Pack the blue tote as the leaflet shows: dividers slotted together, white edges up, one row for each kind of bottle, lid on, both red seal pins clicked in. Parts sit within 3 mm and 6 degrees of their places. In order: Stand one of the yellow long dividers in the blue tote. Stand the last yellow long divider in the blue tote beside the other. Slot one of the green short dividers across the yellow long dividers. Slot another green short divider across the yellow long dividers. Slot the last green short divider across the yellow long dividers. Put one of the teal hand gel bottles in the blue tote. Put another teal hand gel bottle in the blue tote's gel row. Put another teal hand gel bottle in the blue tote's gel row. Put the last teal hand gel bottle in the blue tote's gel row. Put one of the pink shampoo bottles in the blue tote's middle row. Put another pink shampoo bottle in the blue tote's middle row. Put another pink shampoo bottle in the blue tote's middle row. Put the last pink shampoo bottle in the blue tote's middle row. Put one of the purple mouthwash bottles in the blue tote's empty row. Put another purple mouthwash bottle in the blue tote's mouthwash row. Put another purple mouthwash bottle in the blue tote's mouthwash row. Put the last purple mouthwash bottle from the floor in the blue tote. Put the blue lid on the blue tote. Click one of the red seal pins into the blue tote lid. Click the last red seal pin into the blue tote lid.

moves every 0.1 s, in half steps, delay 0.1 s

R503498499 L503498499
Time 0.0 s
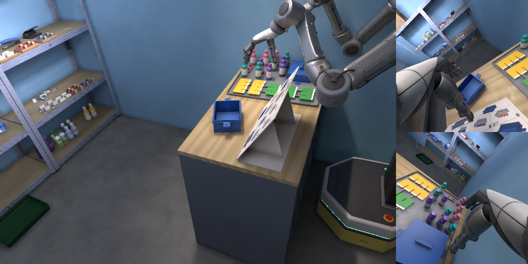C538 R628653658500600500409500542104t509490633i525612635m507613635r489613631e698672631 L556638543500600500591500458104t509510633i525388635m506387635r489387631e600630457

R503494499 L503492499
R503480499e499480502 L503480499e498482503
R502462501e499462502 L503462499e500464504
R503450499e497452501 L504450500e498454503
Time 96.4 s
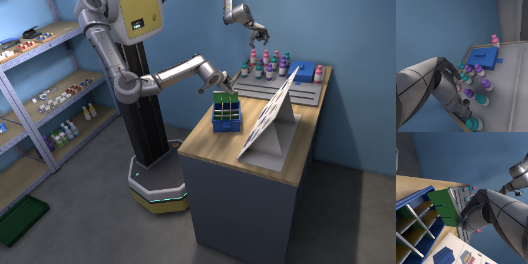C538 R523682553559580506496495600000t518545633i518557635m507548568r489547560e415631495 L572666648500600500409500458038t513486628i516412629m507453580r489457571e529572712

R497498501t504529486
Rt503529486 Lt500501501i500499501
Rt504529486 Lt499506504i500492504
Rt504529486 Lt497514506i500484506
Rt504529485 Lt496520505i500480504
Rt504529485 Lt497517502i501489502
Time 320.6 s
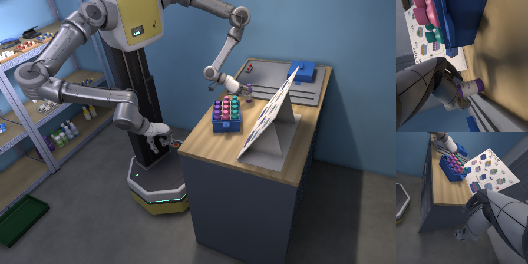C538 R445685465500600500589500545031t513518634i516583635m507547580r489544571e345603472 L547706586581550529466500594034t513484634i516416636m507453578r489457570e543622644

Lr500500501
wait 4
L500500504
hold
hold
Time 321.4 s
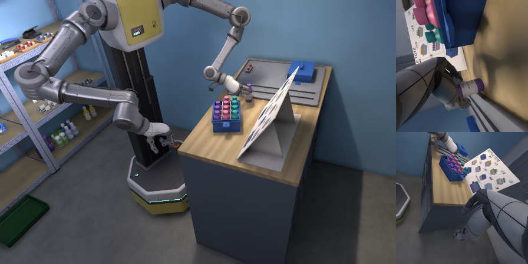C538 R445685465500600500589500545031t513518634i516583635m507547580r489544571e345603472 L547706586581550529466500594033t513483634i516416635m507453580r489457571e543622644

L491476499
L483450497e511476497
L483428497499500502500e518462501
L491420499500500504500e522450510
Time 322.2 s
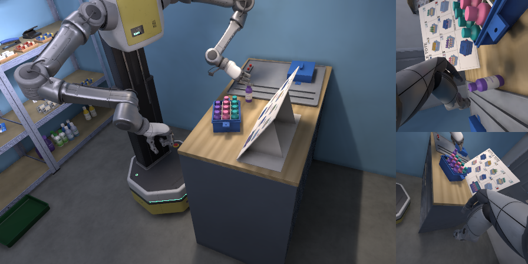C538 R445685465500600500589500545031t513518634i516583635m507547580r489544571e345603472 L550688587571566526467499594033t513483634i516416635m507453580r489457571e549603656

L533486494485498538500t501496500i501505500
L528488484485500538500t501492500i500508500e505442535
L522488473485500538500t501494500i500503500
L517490471485500538500i500504500
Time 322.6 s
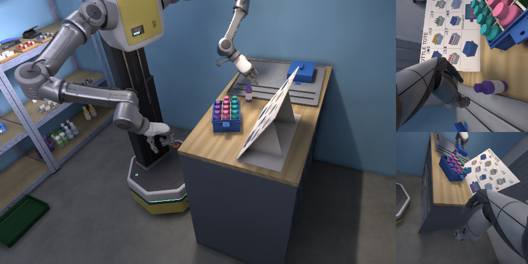C538 R445685465500600500589500545031t513518634i516583635m507547580r489544571e345603472 L555687583550585519466499594024t514477634i516422635m507453580r489457571e551591664

L504490484484500537500t500501500i500501500m500500501
L491490504484500537500t500498500i500504500
L482492524485500538500t500499500i500501500
L476494534486500536500t501492499i501507499m500500499r500500499
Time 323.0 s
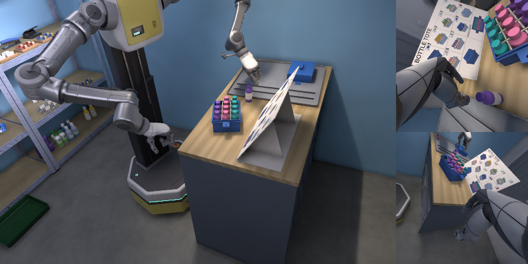C538 R446685465500600500589500545031t513518634i516583635m507547580r489544571e345603472 L553685582525596509466500594022t514476634i516424635m507453580r489457571e549586673

L477500535488500532500t500499500i500501500m499500500r500500501
L485506526489500528500m499500500
L491512516492500523500t500495499i500504499m500500499r500500499
L498514508493500517500t500499500i499500500m501500500r501500500
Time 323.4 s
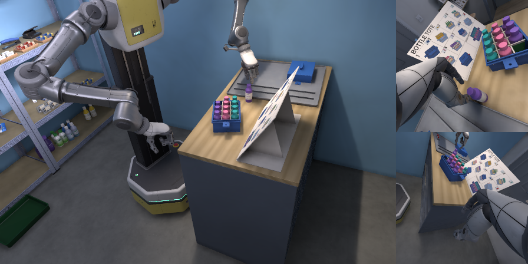C538 R445685465500600500589500545031t513518634i516583635m507547580r489544571e345603472 L549686587504600502466500594018t515473634i517426635m506453580r489457571e546584681

L498510503497500510500t500497500i500502500
Lt500493499i501507499m500500498r500500498
Lt499500500i500500501m500500501r499500500
Lt499503501i499498501
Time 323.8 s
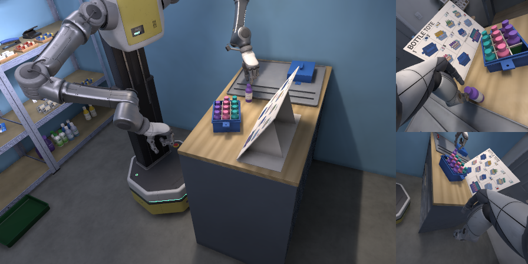C538 R446685465500600500589500545031t513518634i516583635m507547580r489544571e345603472 L549688587500600500466500594009t516467633i517431635m507453578r489457570e546585682

Li499495501
hold
L499506502t500501500
L497518501
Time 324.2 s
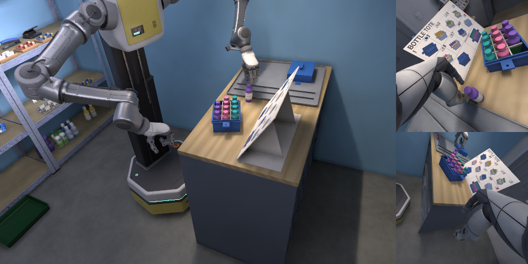C538 R445685465500600500589500545031t513518634i516583635m507547580r489544571e345603472 L549688587500600500466500594017t515472635i516426636m507453580r489457571e546585682

L496528502e503524488
L498530503e502526489
L499522502t501495500i500504500e500520496
L497510501t501494500i500505500e500512496
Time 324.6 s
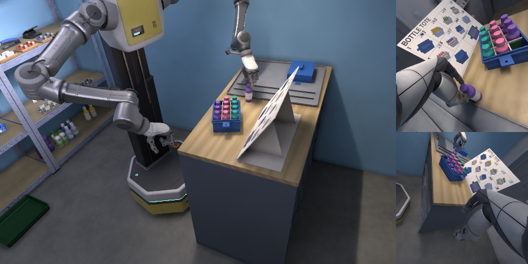C538 R446685465500600500589500545031t513518634i516583635m507547580r489544571e345603472 L548694588500600500466500594016t515472634i516427636m507453580r489457571e546590681

L499502502t501494500i500506500e501504494
Lt501495500i500506500e501500498
Lt500499499i500502499
Lt500493498i501507498m500500499r501500499
Lt501487496i502513496m500500496r501500497
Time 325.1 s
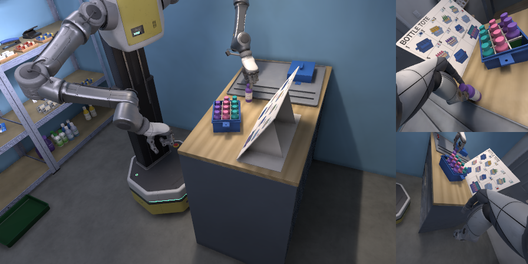C538 R445685465500600500589500545031t513518634i516583635m507547580r489544571e345603472 L548695588500600500466500594010t516467635i516431636m507453580r489457571e546590681

Lt502483495i503516495
L497484498499498502500t501484495m500500496r500500497
L498460492499496502500t501484495m500500497r500500497
L497438473500494500500t501484495m500500497r500500497
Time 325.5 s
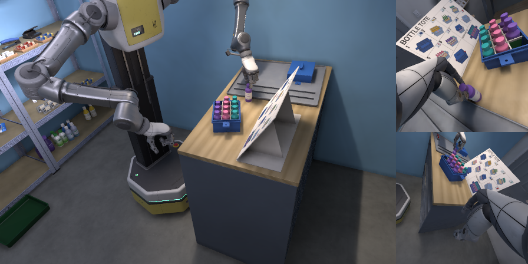C538 R446685465500600500589500545031t513518634i516583635m507547580r489544571e345603472 L548693587499600500465500594007t516466634i517432635m507453576r490457568e546588681

L494424450500492500500t501484495m500500497r500500497
Re504506500 L493418432501492498500t501484495m500500497r500499497e520450445
L490420421501492498500t501485495m500500497r500499497e523452432
L483422417500490500500t501485495m500500497r500499497e518460428
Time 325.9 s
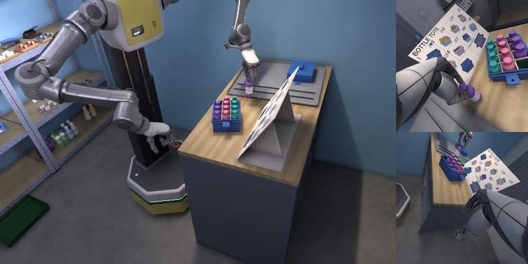C538 R446685465500600500589500545031t513518634i516583635m507547580r489544571e345604472 L548677575500600500460500592007t516466634i517432635m507453572r490456564e550578671

L475426419500488500500t502485496m500500497e517464427
L458432428500486500500t502485496m500499497r499499498e512476424
L437440436501486498500t502485496r499498499e512482424
L415460456501484498500t502484495e510502427
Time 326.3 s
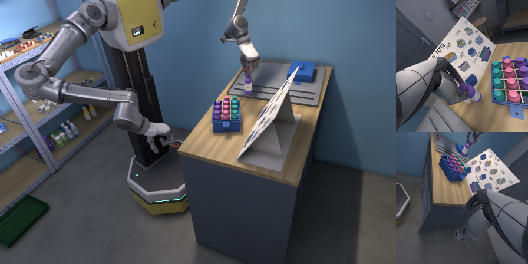C538 R446685465500600500589500545031t513518634i516583635m507547580r489544571e345604472 L541662559499600500451500587008t516466634i517432635m507452568r489455561e552572656

L398482481498484499500t502484495e506520434
L391506505500486500500t502485495e504538440
L396518521500488500500t502485495e500550447
L408530528500490500500t502485495e497560452
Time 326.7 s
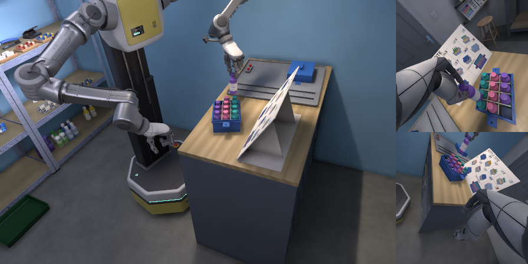C538 R445685465500600500589500545031t513518634i516583635m507547580r489544571e345604472 L519660555500600500442500581008t516465634i517432635m507452568r489454560e553579644

L426542529500492500500e495562460
L450548522502494501500
L475544511502496501500
L492532507
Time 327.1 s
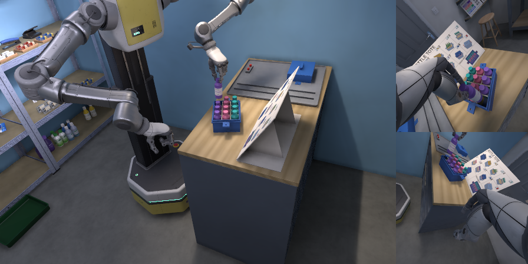C538 R445685465500600500589500545031t513518634i516583635m507547580r489544571e345603472 L506669560500600500437500578008t516465634i517432635m507452568r489454560e552592637

L498514503
hold
hold
L500502504498500496500
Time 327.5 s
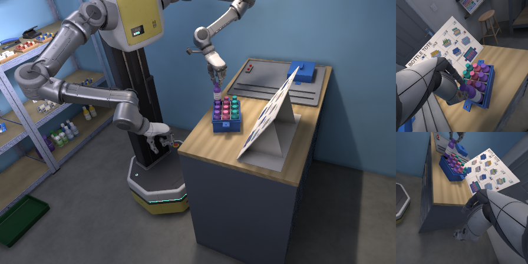C538 R445685465500600500589500545031t513518634i516583635m507547580r489544571e345603472 L505672560500600500437500577008t516465634i517432635m507452568r489454560e552593637

L500508504496500495500
hold
hold
hold
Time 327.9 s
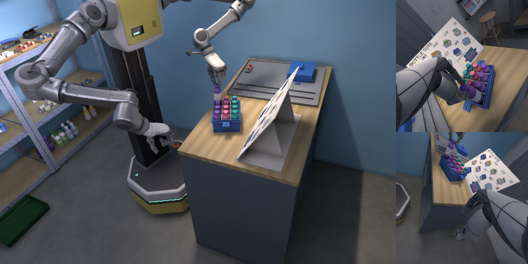C538 R445685465500600500589500545031t513518634i516583635m507547580r489544571e345603472 L505673560502600498437502577008t516465634i517432635m507452568r489454560e551595637

L498506503
L498512503499498497500
L500516504
L501514503500500500500e497506494
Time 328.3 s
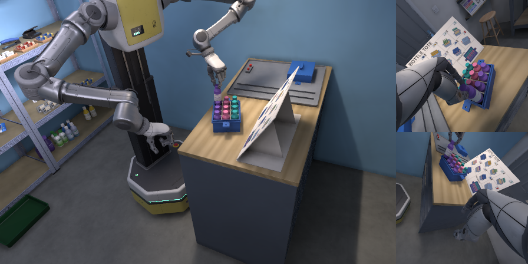C538 R445685465500600500589500545031t513518634i516583635m507547580r489544571e345603472 L505675560503600498436503577008t516465634i517432635m507452568r489454560e551598637

L499508502e500498496
hold
hold
hold
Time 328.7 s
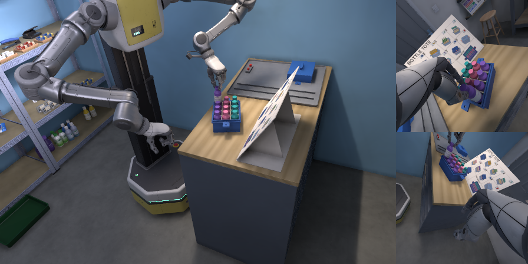C538 R445685465500600500589500545031t513518634i516583635m507547580r489544571e345603472 L505677560502600498436503577008t516465634i517432635m507452568r489454560e551598637

L500520504
L500542504
L499554502e490538497
L499554502e491532495
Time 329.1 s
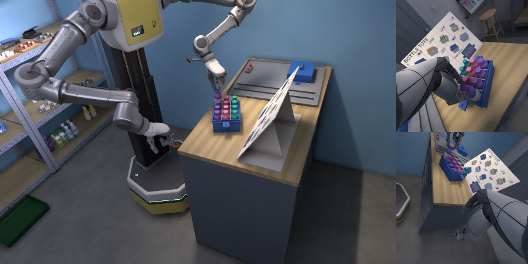C538 R445685465500600500589500545031t513518634i516583635m507547580r489544571e345604472 L505685560502600499436503577008t516465634i517432635m507452568r489454560e549603637

L498544503e492526498
L500530504e494518499
L500518504
Lt502489497i501512496
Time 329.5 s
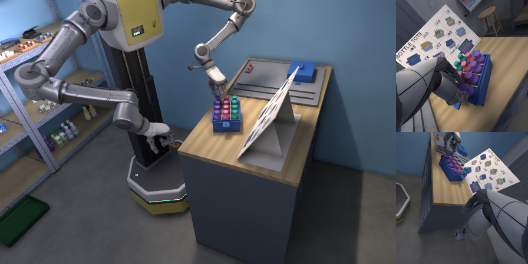C538 R445685465500600500589500545031t513518634i516583635m507547580r489544571e345604472 L505692561502600499436502577008t516465634i517432635m507452568r489454560e548608636

Lt501496499i500504499
Lt500501500i500499500
hold
Lt500501500i500499500
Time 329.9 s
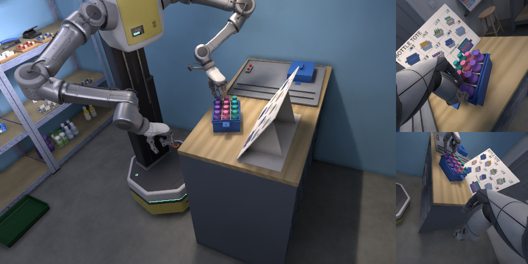C538 R445685465500600500589500545031t513518634i516583635m507547580r489544571e345604472 L505692561502600499436503577010t516467634i517430636m507452568r489454560e548608636

hold
L499498502t499503500i500497500
Lt499504500i500496500
Li500497500m500500501
Lm500501506r500502505
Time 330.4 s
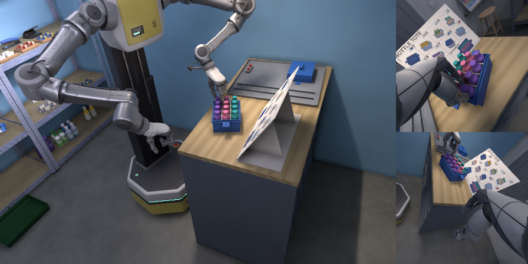C538 R445685465500600500589500545031t513518634i516583635m507547580r489544571e345604472 L505692560502600498436503577016t515471634i517427636m507452568r489454560e548608636

L500498504t500501500r501503507 B501499501
L500498507500502500500m499500506r501503507 B502497502
L501500510m499500506r500501506 B503494504
L500500512500502500500i499500500m499500506r500500504 B504491505
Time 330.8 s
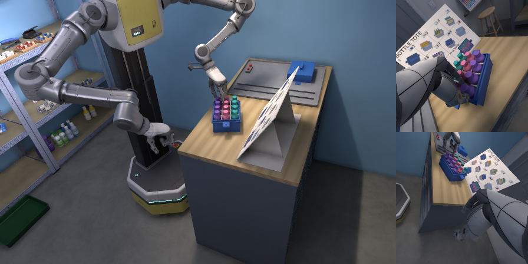C538 R446685464500600500589500546031t513518634i516583635m507547580r489544571e346604470 L506692561502600498436503577017t515472634i517426636m507453576r489457568e548608637

L501498514500502500500m500501504 B505489506
L503498515500504500500m500500502 B505488507
L502498517r500500501 B506488507
L501498519500502500500 B506487508
